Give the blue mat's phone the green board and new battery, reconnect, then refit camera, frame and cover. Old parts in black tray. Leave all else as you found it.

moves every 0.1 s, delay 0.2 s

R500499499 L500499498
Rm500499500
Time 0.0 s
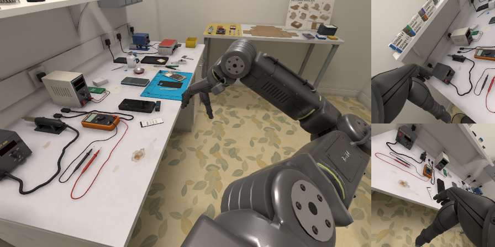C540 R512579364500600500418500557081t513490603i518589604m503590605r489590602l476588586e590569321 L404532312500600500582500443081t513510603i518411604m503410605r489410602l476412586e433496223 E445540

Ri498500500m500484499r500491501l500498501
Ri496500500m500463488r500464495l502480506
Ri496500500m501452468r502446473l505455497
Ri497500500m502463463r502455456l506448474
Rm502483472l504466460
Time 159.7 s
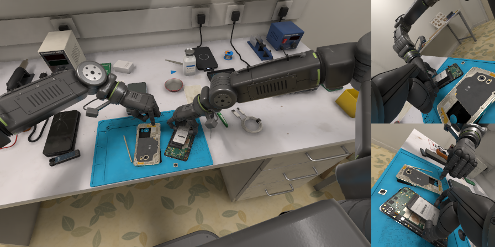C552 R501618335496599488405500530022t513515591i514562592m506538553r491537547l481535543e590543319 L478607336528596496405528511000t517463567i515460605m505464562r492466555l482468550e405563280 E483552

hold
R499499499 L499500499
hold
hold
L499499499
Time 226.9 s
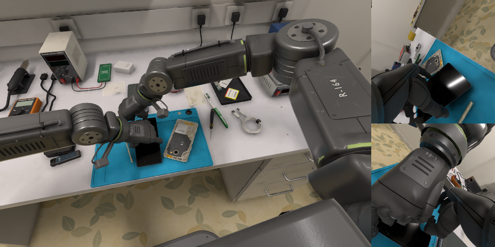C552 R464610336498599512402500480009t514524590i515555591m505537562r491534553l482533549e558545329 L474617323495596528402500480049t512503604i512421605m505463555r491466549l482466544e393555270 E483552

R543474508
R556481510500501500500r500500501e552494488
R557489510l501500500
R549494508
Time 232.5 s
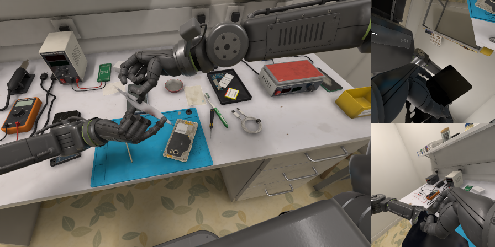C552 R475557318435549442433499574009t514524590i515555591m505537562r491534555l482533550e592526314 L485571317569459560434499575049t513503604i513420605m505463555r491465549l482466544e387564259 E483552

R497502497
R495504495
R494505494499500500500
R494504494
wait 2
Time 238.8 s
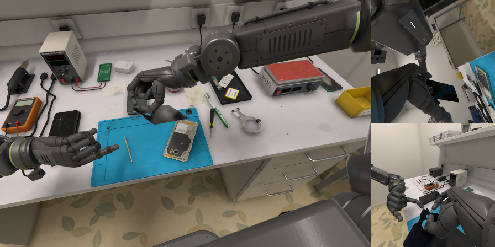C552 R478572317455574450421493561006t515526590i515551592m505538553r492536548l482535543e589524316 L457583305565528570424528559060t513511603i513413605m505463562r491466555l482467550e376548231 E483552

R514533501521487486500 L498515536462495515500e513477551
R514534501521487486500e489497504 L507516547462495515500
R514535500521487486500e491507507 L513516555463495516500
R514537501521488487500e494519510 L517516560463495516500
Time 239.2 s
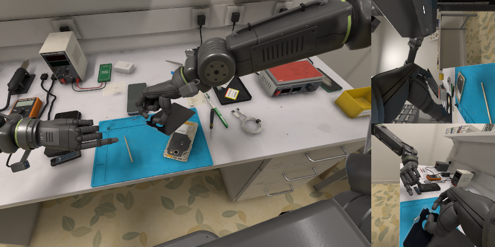C552 R483584319473589464412493547006t515526590i515551592m505538553r492536548l482535543e585522316 L453590313555565553417536542060t513511603i513413604m505463562r491466555l482467550e378543238 E483552

R513540501520489488500e493521511 L519517561463495516500e555484584
R511543501518490489500e490522512 L519516561464495516500e563497580
R508544500515492491500e489522512 L518515554469496514500e560511568
R506543499510494494500 L515512542475496511500e552516552
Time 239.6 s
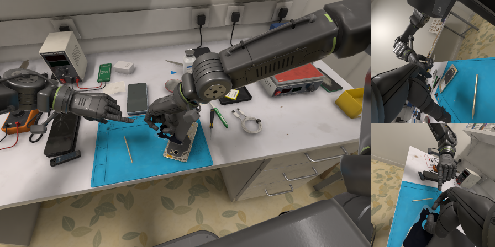C552 R487597320490598483406497534006t515526590i515551592m505538553r492536548l482535543e583525318 L457596330540589523409535523060t513511603i513413604m505463562r491466555l482467550e390534263 E483552

R504539499506496496500 L511508528483497507500
R502534498
R501525498502499499500
R500515498
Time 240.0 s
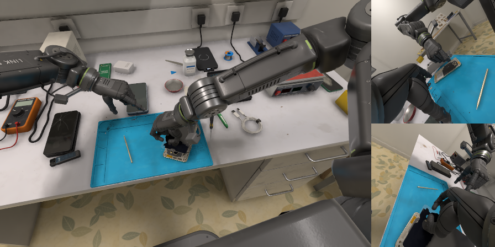C552 R489610320498600493404500528006t515526590i515551592m505538553r492536548l482535543e580532322 L461600343528596499405528511060t513511603i513412604m505463562r491466555l482467550e406537282 E483552

hold
hold
hold
hold
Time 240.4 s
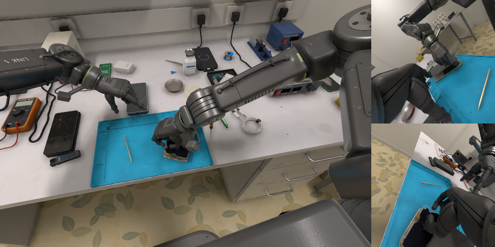C552 R490615320499600494404500527006t515526590i515551592m505538553r492536548l482535543e579537323 L461600344528596497404528510060t513511603i513412604m505463562r491466555l482467550e409538284 E483552

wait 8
Rt500504498i500495497
hold
hold
hold
hold
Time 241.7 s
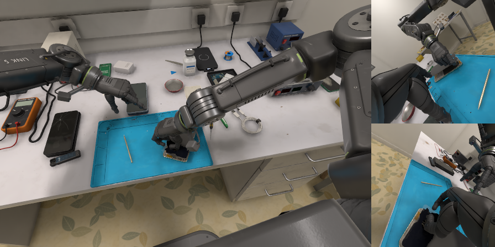C552 R490615320498600494404500527006t515526590i515551591m505538553r492536548l482535543e579538323 L461600344528596497405528510060t513511603i513412604m505463562r491466555l482467550e409538284 E483552

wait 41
Rt499505498i501496499
hold
hold
hold
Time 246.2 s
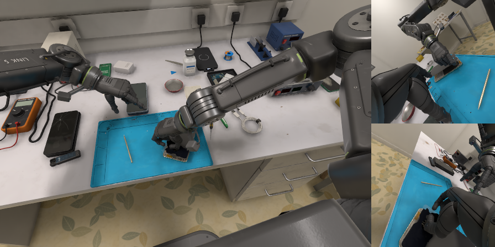C552 R490615320498600494404500527006t515525590i515551591m505538553r492536548l482535543e579538323 L461600344528596497405528510060t513511603i513412604m505463562r491466555l482467550e409538284 E483552

hold
hold
hold
hold
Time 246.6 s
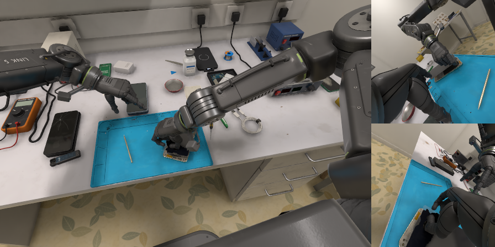C552 R490615320498600494404500527006t514526590i515551592m505538553r492536548l482535543e579538323 L461600344528596497405528510060t513511603i513412604m505463562r491466555l482467550e409538284 E483552

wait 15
Rt502505498m500500501r500500501
hold
hold
hold
hold
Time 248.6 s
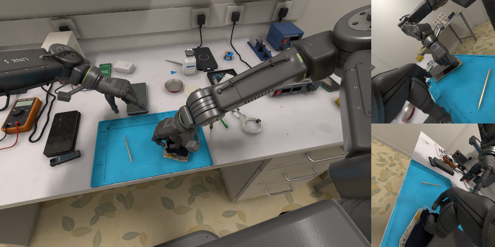C552 R490615320498600494404500527006t515526590i515551592m505538554r492535548l482535543e579538323 L461600344528596497405528510060t513511603i513412604m505463562r491466555l482467550e409538284 E483552

hold
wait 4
Ri500496498m500500499r500500499
hold
hold
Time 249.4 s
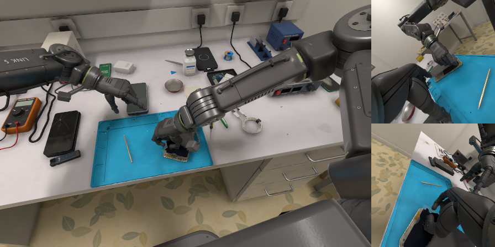C552 R490615320498600494404500527006t515526590i515551592m505538554r492536548l482535543e579538323 L461600344528596497405528510060t513511603i513412604m505463562r491466555l482467550e409538284 E483552

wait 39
R500500499
R500504499498499502500
R500509499496497504500t500505498
R500512500496497504500
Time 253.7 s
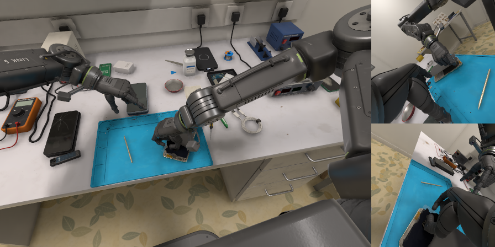C552 R490615320498600494404500527006t515526590i515551592m505538553r492535548l482535543e579538323 L461600344528596497405528510060t513511603i513412604m505463562r491466555l482467550e409538284 E483552

R500512500497498503500
R500509499
hold
hold
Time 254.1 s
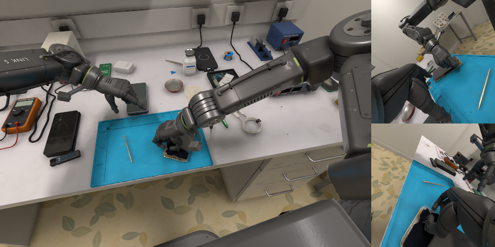C552 R489619320495599490403497524006t515526590i515551592m505538553r492535548l482535543e580540323 L461600344528596497405528510060t513511603i513412604m505463562r491466555l482467550e409538283 E483552

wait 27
R500500499
R500501499
R500502499
R500502498
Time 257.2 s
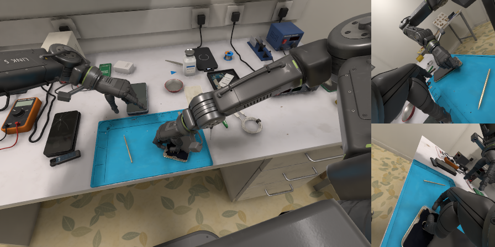C552 R489620320495599490403497524006t515526590i515551592m505538553r492535548l482535543e580541324 L461600344528596497405528510060t513511603i513412604m505463562r491466555l482467550e409538284 E483552

hold
hold
R500500499
Rt500504498i501495497
